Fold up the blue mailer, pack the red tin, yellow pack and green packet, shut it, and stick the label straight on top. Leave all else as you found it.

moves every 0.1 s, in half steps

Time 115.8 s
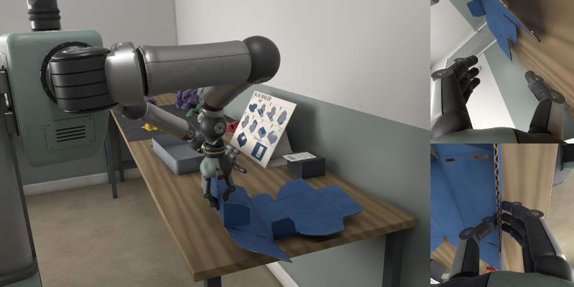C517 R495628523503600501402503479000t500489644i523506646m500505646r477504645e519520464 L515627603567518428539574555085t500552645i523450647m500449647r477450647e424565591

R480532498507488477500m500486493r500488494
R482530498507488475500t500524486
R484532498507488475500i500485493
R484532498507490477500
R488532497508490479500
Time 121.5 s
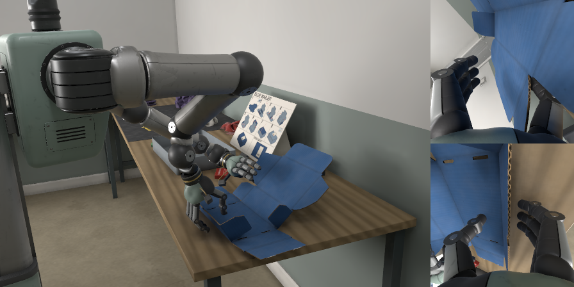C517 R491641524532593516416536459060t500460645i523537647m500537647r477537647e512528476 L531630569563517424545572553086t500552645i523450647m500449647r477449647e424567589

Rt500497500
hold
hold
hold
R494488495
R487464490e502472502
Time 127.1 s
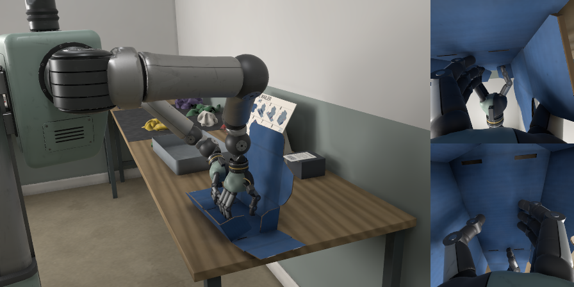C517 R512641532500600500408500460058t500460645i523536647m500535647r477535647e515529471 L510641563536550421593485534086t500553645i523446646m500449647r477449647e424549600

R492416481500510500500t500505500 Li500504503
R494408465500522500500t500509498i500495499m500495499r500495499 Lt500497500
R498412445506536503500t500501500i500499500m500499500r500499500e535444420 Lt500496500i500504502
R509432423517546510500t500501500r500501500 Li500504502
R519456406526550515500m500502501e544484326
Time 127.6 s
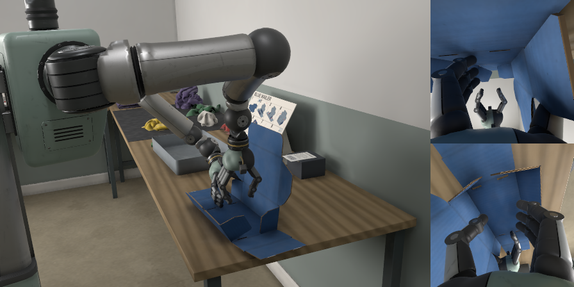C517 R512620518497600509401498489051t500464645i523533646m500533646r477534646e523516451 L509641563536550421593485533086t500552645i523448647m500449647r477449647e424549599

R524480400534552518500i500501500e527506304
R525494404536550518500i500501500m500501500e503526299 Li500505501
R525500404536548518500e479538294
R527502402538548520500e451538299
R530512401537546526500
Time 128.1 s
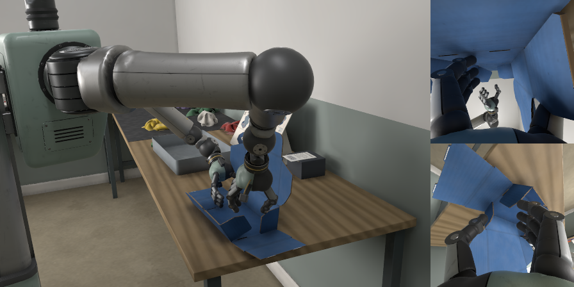C517 R518618492493589545408477531053t500464645i523534647m500534647r477535646e521522397 L509641563536550421593485533086t500552645i523448646m500449647r477449647e424549599

R536524397537546532500 Lt500497501i500506502
R542536400534542538500
R545548403533536544500
R547554409533532546500
R546558413529528544500
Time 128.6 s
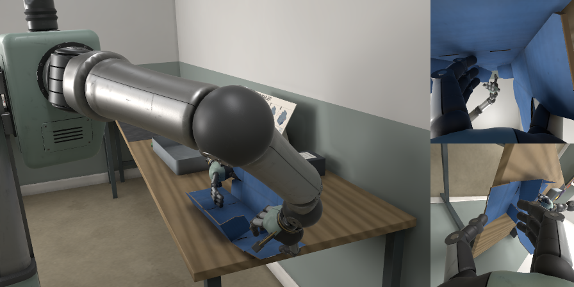C517 R530629466484565574440434545053t500464645i523534647m500534647r477535646e503531368 L509641563536550421593485533086t500553645i523448647m500449647r477449647e424549599

R536566434524520535500 Li500506501
R523574458519514524500
R512578483514506516500e523554543
R504578500509500507500
R501578508508498503500 Li500507502
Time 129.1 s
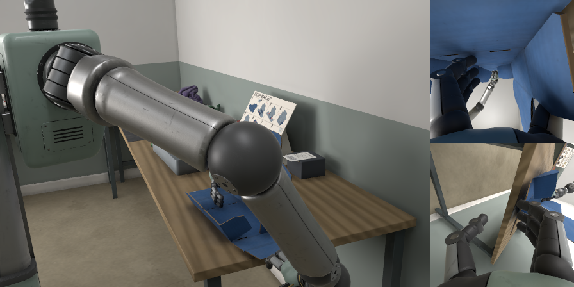C517 R535649458479550584456419538053t500464645i523534647m500534647r477535646e507544376 L509641563536550421593485534086t500553645i523448646m500449647r477449647e424549599

R499574508506498503500 Lt500497500
R499546506504500500500 Li500508502
hold
hold
hold
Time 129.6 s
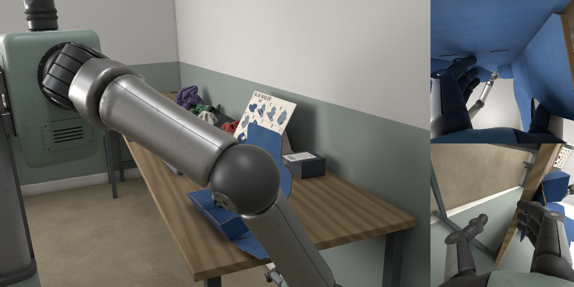C517 R535657459478548585456417536053t500464645i523534647m500534647r477535646e507554382 L509641563536550421593485533086t500553645i523448646m500449647r477449647e424549599

R500500502 Li500509502
hold
R502502504
R501502506
hold
Li500509502
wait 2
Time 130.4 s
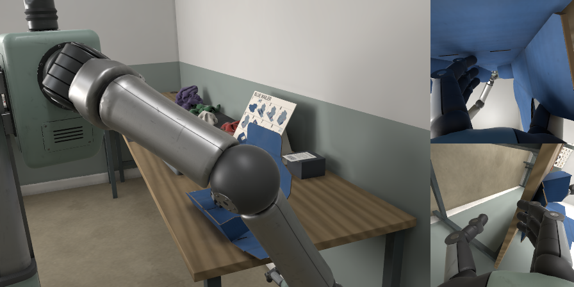C517 R535657459478548585456417536053t500464645i523534647m500534647r477535646e507554382 L509641563536550421593485533086t500553645i523448646m500449647r477449647e424549599

R489498525 Li500510502
R478496548
R475484556
R478468552
R478448550
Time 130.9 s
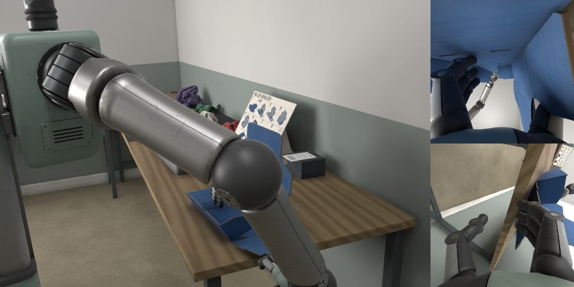C517 R531652467480547586457417535052t500464645i523534647m500534646r477532645e508551381 L509641563536551422593485533086t500553645i523448646m500449647r477449647e424549599

R475436558496498500500
R472434565492498499500r500503502e509454489 L496530496501500492500
R477436560490500497500e509456491 Li500510502
R478452552 Li500510502
R476474554500500500500
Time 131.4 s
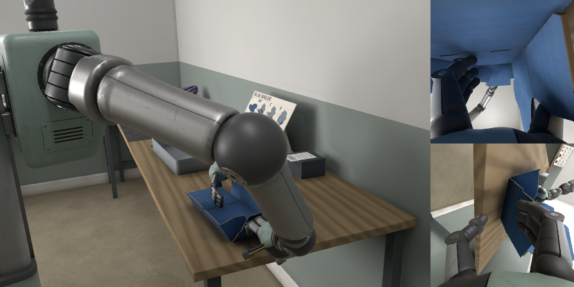C517 R524636483480550584456419538052t500464645i523534647m500534646r477535647e509542378 L509641563536550421593485533086t500553645i523449647m500449647r477449647e424549599

R473486559504498502500
R473488561504498502500
R475488562r500500499 Lt500496501
R475490558
R478488552498500500500
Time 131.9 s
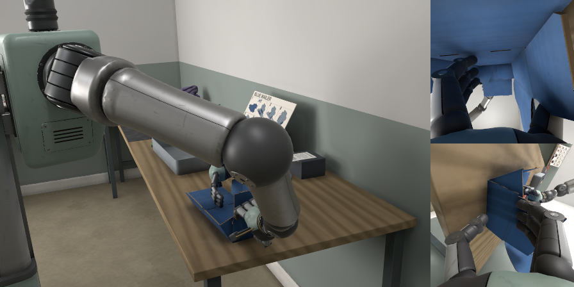C517 R517633498478548585456417536052t500464645i523534646m500534646r477534646e512545384 L509641563536550421593485533086t500553645i523449647m500449647r477449647e424549599

R481486546e514496522
R483484540496502498500
R483482540496502498500i500505501 Li500511501
R488488533i500509502m500504501 Lt500496500
Ri500514504m500505501
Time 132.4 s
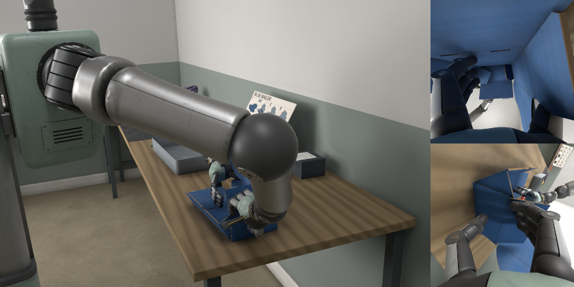C517 R514630504479551584456419538050t500464645i523521642m500532646r477535646e514544388 L509641563536550421593486533086t500553645i523449646m500449647r477449647e424549599

Ri500518505m500505501
Ri500520505m500505501
R498496516498502498500i500523506
R498484516494504497500i500526506
R500472516491506495500i500528506
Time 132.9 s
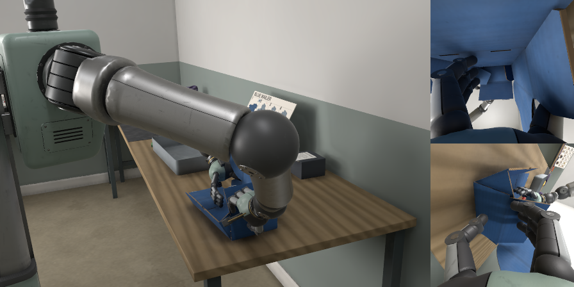C517 R514628505480553582455420540055t500464645i523532646m500537647r477535646e515542388 L509641563536550421593486533086t500553645i523449646m500449647r477449647e424549599

R498478520483510492500i500531505m500499500
R496498516475512489500i500516500m500498499
R494506515473510487500i500507500
R496510514473510487500i500501500m500498500
R496512516471510489500i500495500m500499500
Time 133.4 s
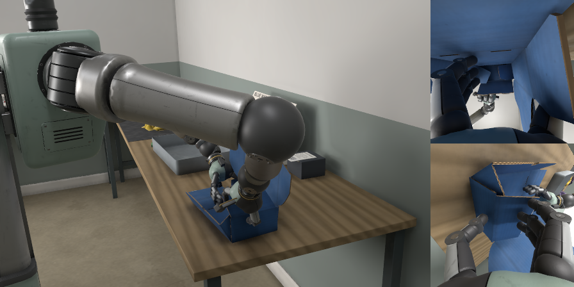C517 R513628509493571570452436560053t500464645i523553648m500535646r477535646e518539392 L509641563535551421593486533086t500553645i523449646m500449647r477449647e424549599

R496516514471510489500i500492500e524488555
R498518514471510487500i500488500e525488561 Li500510502
R501518510473508487500i500485500e521492561
R501514506483506492500i500483499e513496544
Ri500481499 Lt500496501
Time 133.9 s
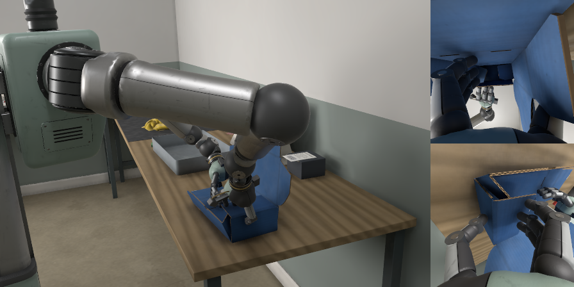C517 R512630511503583556451452573053t500464645i523547647m500534646r477535646e523536405 L509641563535550421593486533086t500553645i523449646m500449647r477449647e425549599

Ri500481499
R506510497496502498500i500479498
R504510496496504500500t500496500i500481498m500504500r500503500
R501508492497512510500t500493500i500483498m500507500r500506500
R495504487495520522500i500484499m500506500
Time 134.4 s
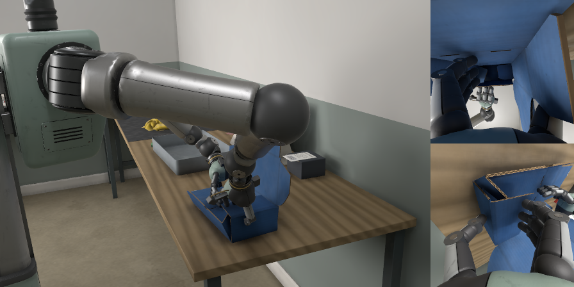C517 R512630511501583556459450576060t500461645i523540646m500538647r477538646e523536404 L509641563535550421593486533086t500552645i523449646m500449647r477449647e425549599

R490504485497526524500i500486499
R488502484498530520500
R485502486496534516500
R485502488495538511500i500496500 Lt500497500i500510503
R483504488495538509500i500499500
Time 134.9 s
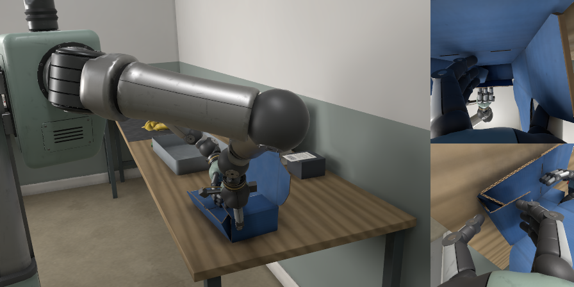C517 R508629507504584553492447584065t500458645i523532646m500540646r477541646e522538402 L509641563535550421593486533085t500552645i523449647m500449647r477449647e424549599

R483502488497538510500i500502500
R485502488497538510500i500503501e501504512
R483502490497538510500i500504501 Li500509502
R483500494497536510500i500504501
R484500496497536510500i500505500 Li500509501
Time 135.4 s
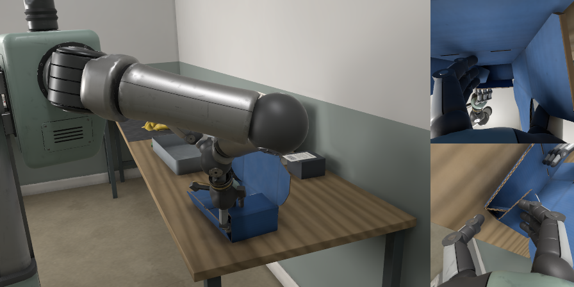C517 R503629504514586548527450582065t500458645i523537647m500540646r477541646e522540404 L509641563535551421594486532085t500552645i523449647m500449647r477449647e425549599

R484500498497536510500i500505500
R484500502497536510500i500504500
R482500514499530508500i500503500
R483502522501520506500i500503500e507504547 Lt500498500
R497502526502506502500
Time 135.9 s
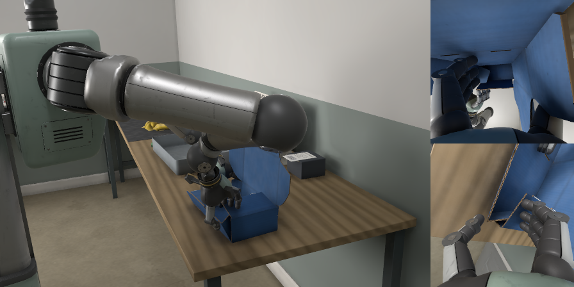C517 R499629507520588544551453572065t500457645i523542646m500540646r477541646e523542413 L509641563535550421593486533086t500552645i523450647m500449647r477449647e425549599

R513504526502496496500
R524506523501490494500 Li500508501
R530506518501488494500i500500501
R521502510i500499501 Lt500497500
R510502503500498498500t500501500
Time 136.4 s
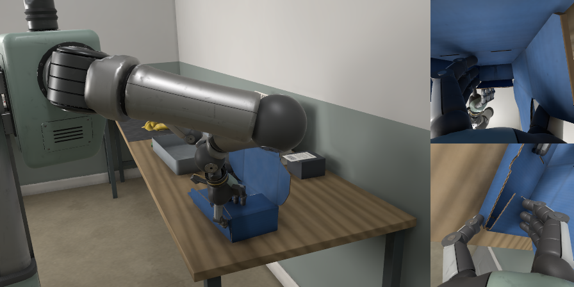C517 R504630511520586546544450574066t500457645i523543647m500540646r477541646e523542414 L509641563535550421593486533086t500553645i523449646m500449647r477449647e425549599

Ri500498500
Ri500498500 Li500508502
R502504500498500498500
R502516498496504485500
R503526494493508473500t500502500i500498500
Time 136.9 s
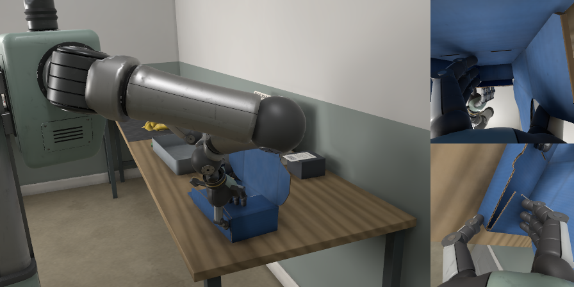C517 R505632511528585544542448574066t500457645i523542647m500541646r477541646e523543416 L509641563535550421593486533086t500553645i523449646m500449647r477449647e425549599

R503524490491504471500
R505518489491494477500i500497499
R506512485490480485500e504488500 Lt500497501i500507502
R506502483489468495500e506468481
R508496487488464497500i500496500e507466475
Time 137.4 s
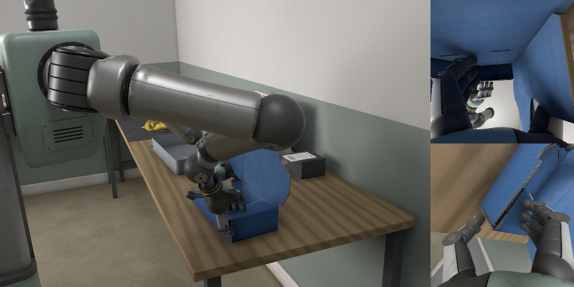C517 R506634507534584542521449584065t500458645i523542646m500541646r477541646e524543419 L509641563535550421593486533086t500552645i523449646m500449647r477449647e425549599

R509498493486464496500t500500501
R510498497486462496500t500499500
R510498499488462497500i500495500
R510500503494462497500
R509504507500462498500i500494500
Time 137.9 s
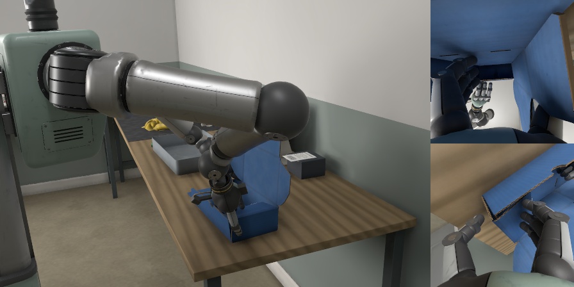C517 R508634507521587545488456589066t500457645i523542646m500541646r477541646e525537414 L509641563535550421593486533085t500552645i523449646m500449647r477449647e424549599

R511506507502462498500e497490477
R513506508504460498500e497490477
R511506509504460498500e498492482 Lt500498500
R511506509504462496500e499492492
R509506513493474493500i500495500e507488523 Li500508503
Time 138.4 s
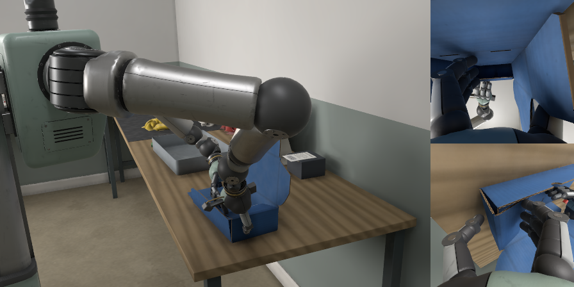C517 R511635509506585553457455578066t500457645i523542647m500541646r477541646e524534408 L509641563535550421593486533086t500552645i523449646m500449647r477449647e424549599

R508506517481488490500e513486558
R506504521473500487500e514482588
R506502521470508484500 Li500507502
R504500515479508488500
Ri500498500
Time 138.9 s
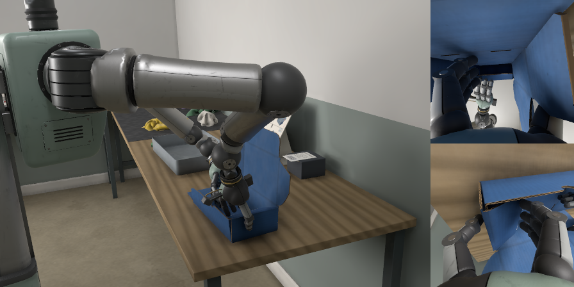C517 R511635513515592535454476585066t500457645i523538646m500541646r477541646e526531428 L509641563535550421594486532086t500552645i523450647m500449647r477449647e425549599

Ri500499500
Ri500500501
Rt500502500i500498500m500498500r500498500 Li500506501
R504506502493502495500t500505500i500499500m500495500r500495500
R506512501483506492500
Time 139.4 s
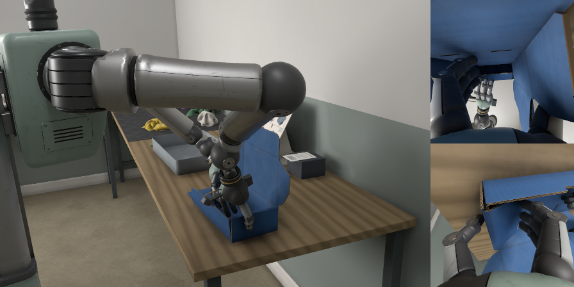C517 R512636513518593531455480587061t500459645i523540647m500538646r477538646e526530430 L509641563535551421593486533085t500552645i523450647m500449647r477449647e425549599

R506514501479506492500t500505500i500499500m500495500r500495500
R506512501479506492500t500505500i500499500m500495500r500495500
R504510498483506492500t500505500i500499500m500495500r500495500 Lt500499500
R504510496487504492500t500505500m500495500r500495500
R505510494489504495500t500505500i500499500m500495500r500495500 Li500506502
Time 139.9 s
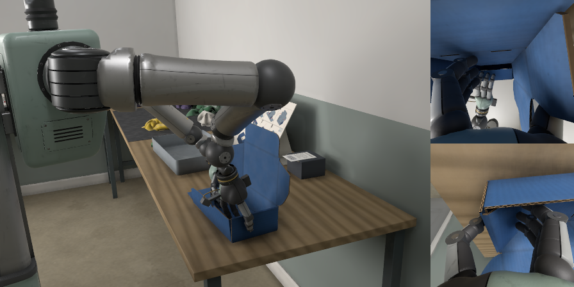C517 R513639512525595515458496591050t500465645i523540647m500533647r477532646e525531445 L509641563535550421593486533086t500553645i523450646m500449647r477449647e425549599

R505508494491504495500t500505500m500499500r500495500
R505506494494502497500t500505500m500501500r500495500 Li500505502
R507502493t500505500m500501500r500495500
R507502491t500505500r500495500
R507502491t500506500r500500499
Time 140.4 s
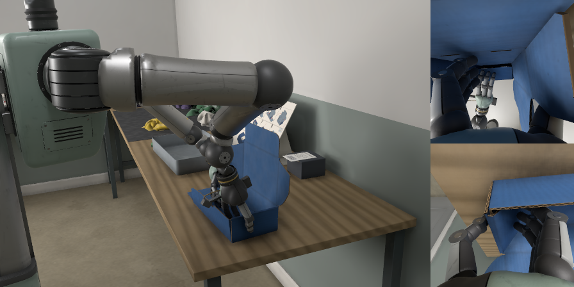C517 R514639510527596512459500591045t500472645i523540647m500534647r477528647e524531447 L509641563535550421593486533086t500553645i523450647m500449647r477449647e425549599

R505502491t500505500r500500499
R505500491t500505500r500499500
R505500493t500505500i500499500m500499500r500499500
Rt500505500i500499500m500499500r500499500
Rt500505500r500499500 Li500504502
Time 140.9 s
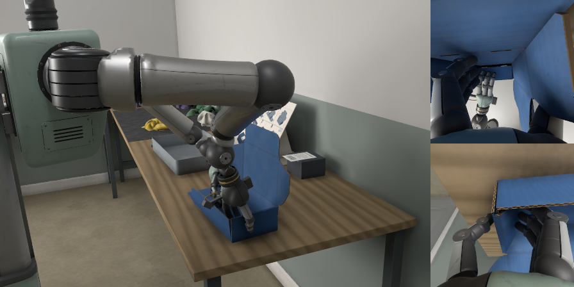C517 R515639509527596512459500591039t500479645i523540647m500536647r477531647e524531446 L509641563535550421593486533086t500553645i523450647m500449647r477449647e425549599

Rt500505500i500499500m500499500
Rt500505500i500499500
Rt500505500i500499500
Rt500505500i500499500
Rt500505500i500499500
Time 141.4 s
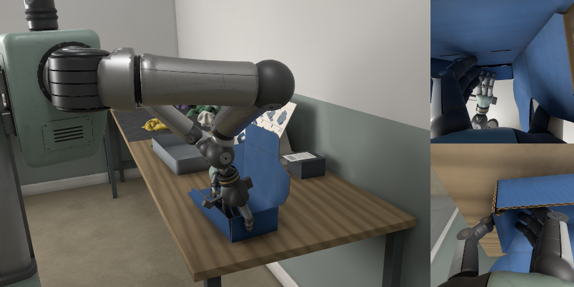C517 R515639509527596512459500591034t500485645i523541647m500536647r477531647e524531446 L509641563535550421593486533086t500553645i523449647m500449647r477449647e425549599

Rt500504498i500497500m500497499r500496499
R500500500t500505498i500496500m500496499r500495499
R500498504t500506497i500494500m500494499r500494499
Rt500507497r500494499
Rt500508497r500494499
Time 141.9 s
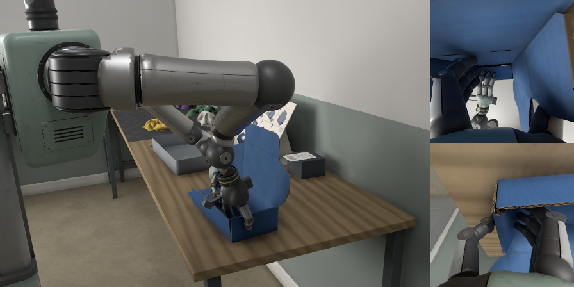C517 R515639509527596512459500591029t500486645i523538647m500533646r477529647e524531446 L509641563535550421593486533086t500552645i523449647m500449647r477449647e425549599

Rt500510496i500496499m500496499
Rt500511496i500496499m500496500r500495499
Rt500512495m500496499r500494499 Li500503502
Rt500512495i500497500m500495500r500494499
Rt500513495i500496500r500493499 Lt500499501
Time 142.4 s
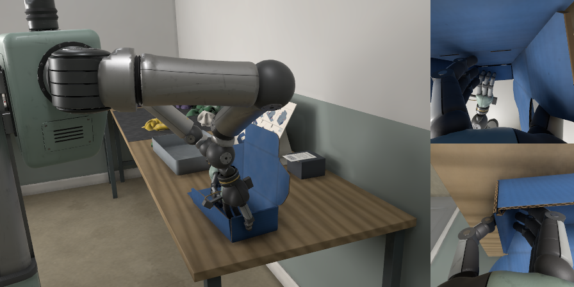C517 R515639509527596512459500591025t500488644i523534646m500530646r477527646e524531446 L509641563535550421593486533086t500552645i523449647m500449647r477449647e425549599

Rt500514494m500495499
Rt500514494i500496499m500495499r500493498
Rt500515494i500495499m500495499r500492498 Li500503501
Rt500515493i500495499m500495499r500491498 Lt500499500
Rt500516493i500495499m500495499
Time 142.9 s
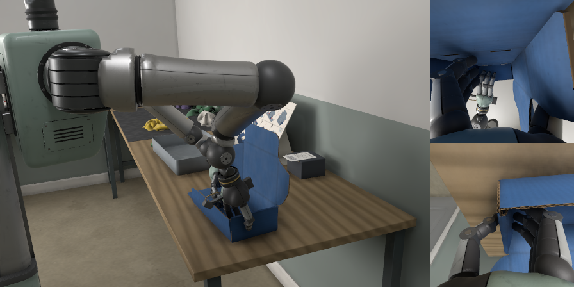C517 R515639508527596511459501591018t500491644i523529646m500527646r477524646e524531446 L509641563535550421593486533085t500552645i523449646m500449647r477449647e425549599

Rm500495499r500492498
Rt500517492i500496500r500491498
R497496506504500502500t500518492m500495500 Li500504502
R500494504509500505500t500518491r500490498e505492476
R500494502515500506500t500519490i500495499m500494499r500490497
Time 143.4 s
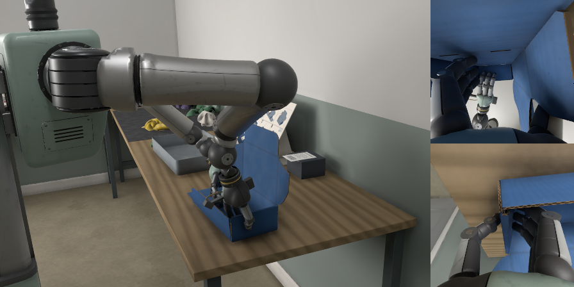C517 R515639508525596515459496591016t500492644i523528646m500526646r477524647e525530443 L509641563536550421593486533085t500552645i523449646m500449647r477449647e424549599

R500494500517500506500m500493498r500488496
R500494502513500506500t500519489i500494498 Lt500499500
Rm500492498r500487496 Lt500499500
R497496506t500520489i500493498m500490497r500484495 Lt500499499i500504503
Rt500520489i500493498
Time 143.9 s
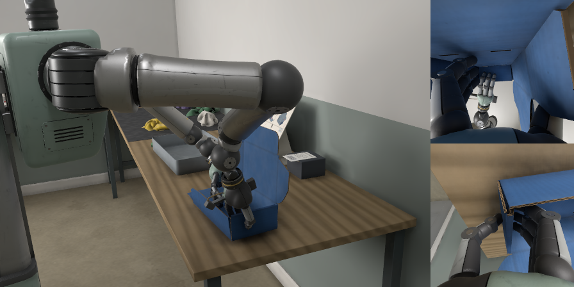C517 R515638508523595522459489591013t500494643i523526645m500525646r477523647e526530435 L509641563536550421593486533085t500552645i523449646m500449647r477449647e424549599

Rt500521489r500484495 Lt500500499
Rt500522488i500493499m500491498r500484495
hold
Rt500522487i500494499m500491498r500484495 Li500503502
hold
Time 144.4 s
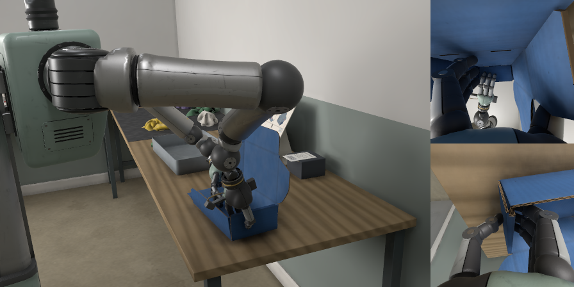C517 R516638507523595522459489591009t500495643i523523645m500522646r477521646e526530435 L509641563535550421593486533086t500553644i523449647m500449647r477449647e425549599

Lt500499501
hold
hold
hold
hold
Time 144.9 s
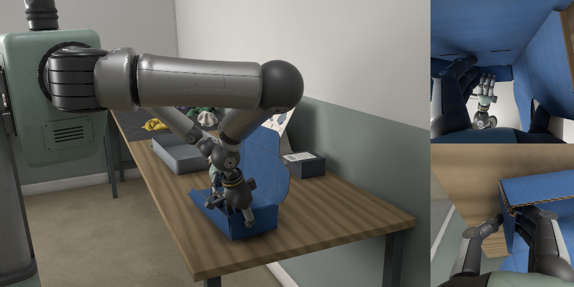C517 R516638508523595522459489591008t500496643i523522645m500521646r477521646e526530435 L509641563535550421593486533086t500553645i523449647m500449647r477449647e425549599

Lt500498501
R497498506 L496522502t500499501i500503501m500502500r500502500
R500498502 L498498518i500506500m500505500r500506500
R500496498 L497476540i500509500m500509500r500509500
R500496496500502500500t500519489i500495499m500492498r500482494 L487456563i500510500m500511500r500511500
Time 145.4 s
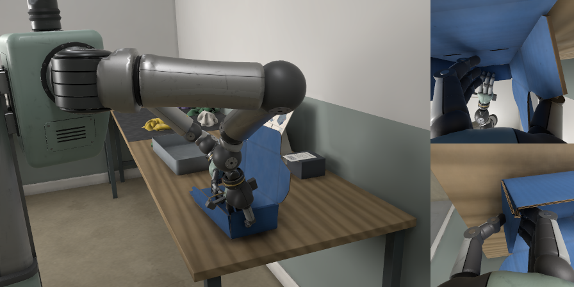C517 R516638508522595522459488591004t500499642i523521645m500521645r477521646e526530434 L509638569537550422593484533080t500553646i523455647m500455647r477456647e423547601

Rm500491498 L471448577t500500499i500510500m500511500r500512500
Rt500518490i500493498 L465450580i500511500m500511500r500512500
L467454577496496500500i500512500m500512500r500512500
Ri500491497 L467458561485488508500i500512500m500512500r500512500
Rt500512494i500494498m500494498r500487496 L468464537470480517500i500512500m500512500r500511500
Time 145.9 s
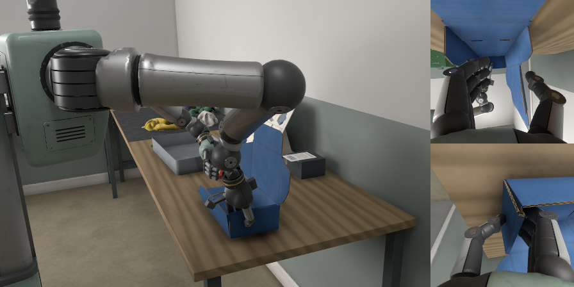C517 R516638507522595522460488591004t500500642i523522645m500521646r477519646e526530434 L500626589541546421591489540063t500553645i523471647m500471647r477473647e413541608

Rt500511495r500488496 L469472510459472523500t500487500i500504499m500504499r500504499
L471480493453468527500t500496500i500502499m500501499
L472482485451466527500t500494500i500503500m500503500r500503500
L472484485448464528500t500495500i500504500m500504500
R498500498 L472486485448464528500t500492500
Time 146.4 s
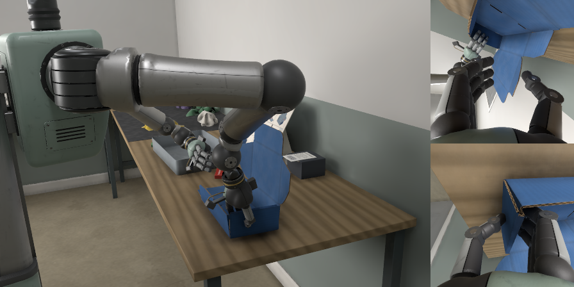C517 R516638507522595522460488591004t500499643i523523645m500521646r477519646e526530434 L493620587557522421571535561049t500545645i523477647m500477647r477478647e394550610

L474488481450466530500t500489500
L479488473454468535500t500488500
L489488458455474541500t500488500
L503488440460484550500t500488500
L517488425466492554500t500493500i500501500m500501500r500501500
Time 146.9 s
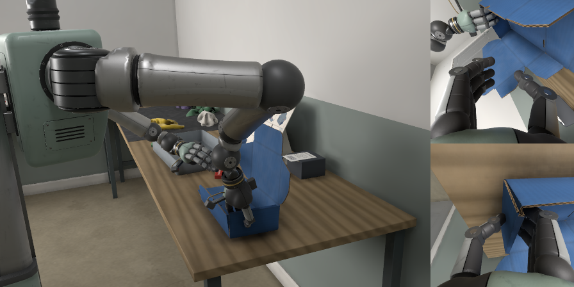C517 R516638508523595522460488591004t500499643i523523645m500521646r477519646e526530434 L491617577568517429533580550033t500529645i523478647m500479646r477479647e378555609

L528490417469496557500t500488497i500507498m500507498r500506498
L532494413472498553500t500499500i500501500m500500501r500499500
L538496416479496540500t500497500i500499500m500499500
L541498420487492525500t500496499i500500501m500500501r500500499
Rt500511495i500493497m500494499 L547500421493490511500t500501500i500498500m500498500r500499500e540526486
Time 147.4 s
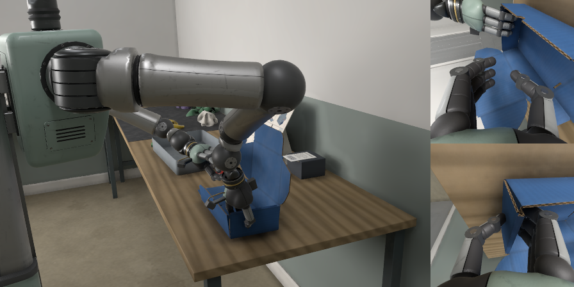C517 R516638507522595522460488591004t500499643i523523645m500521646r477519646e526530434 L501616555564526428498595532025t500523644i523480646m500480647r477480646e384557608

L549504423496490502500t500501500i500499500m500499500e542530483
L551504425498490498500t500500501i500498500r500498501
L551506425500488498500
L551504425500488498500
L548504429
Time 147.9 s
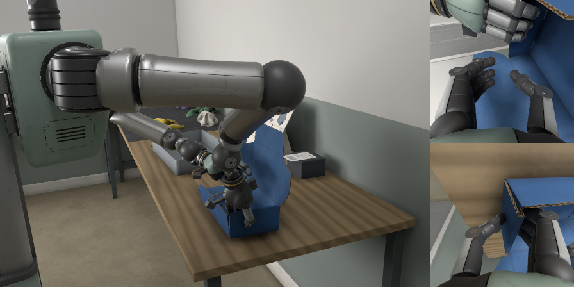C517 R516638507522595522460488591005t500499643i523523645m500521646r477519646e526530434 L516618535571524434496595530026t500523645i523479646m500479647r477479647e395567602

L546504433500500500500
L546504435502508500500
L543504441504518500500
L541504444504522502500e584490471
L541504444504524502500
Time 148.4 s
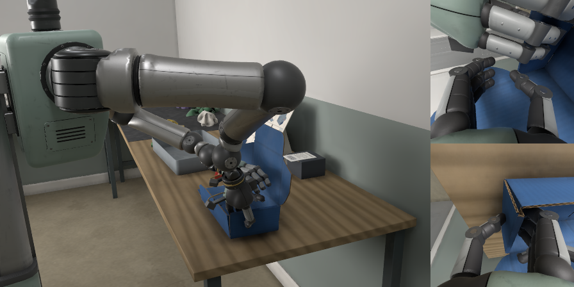C517 R516638507522595522460488591005t500499643i523523645m500521646r477519646e526530434 L528620518561526425499595532026t500523645i523479646m500479647r477479647e413570594

Rt500510495i500492497m500494498 L532504451504520502500
L515500472504510500500
hold
hold
hold
